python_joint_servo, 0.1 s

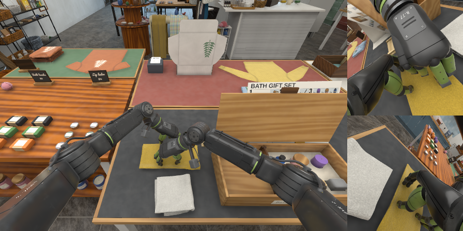R joints 50 20 -67 82 73 -58 -43, 470 20 23, 8 1 -100, 2 100 1, 49, tips 15 15 125, 23 79 125, 6 79 125, -10 40 66, -21 39 60. L joints 61 8 -64 41 93 -68 -70, 555 15 22, -7 -1 -100, 0 100 -1, 50, tips 15 -14 125, 24 -79 125, 6 -80 125, -10 -40 66, -21 -39 59. Torso joints 463. Base. Head 0 43. Camera 108 0 637, 73 0 -68, 0 -100 0
right.servo_j([0.872, 0.354, -1.174, 1.423, 1.277, -1.008, -0.753])
right.gripper.move(0.049)
right.move_thumb(0.015, 0.015, 0.125)
right.move_index(0.023, 0.079, 0.125)
right.move_middle(0.006, 0.079, 0.125)
right.move_ring(-0.010, 0.040, 0.066)
right.move_little(-0.021, 0.039, 0.060)
left.servo_j([1.062, 0.144, -1.125, 0.721, 1.615, -1.188, -1.215])
left.gripper.move(0.050)
left.move_thumb(0.015, -0.014, 0.125)
left.move_index(0.024, -0.079, 0.125)
left.move_middle(0.006, -0.080, 0.125)
left.move_ring(-0.010, -0.040, 0.066)
left.move_little(-0.021, -0.039, 0.059)
torso.move(0.463)
base.move(0.000, 0.000, 0.000)
head.move(0.000, 0.750)

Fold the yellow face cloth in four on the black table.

right.servo_j([0.868, 0.352, -1.175, 1.415, 1.278, -1.003, -0.761])
right.gripper.move(0.050)
right.move_thumb(0.015, 0.014, 0.125)
right.move_little(-0.021, 0.040, 0.060)
left.servo_j([1.058, 0.136, -1.124, 0.706, 1.614, -1.185, -1.226])
left.move_middle(0.006, -0.079, 0.125)
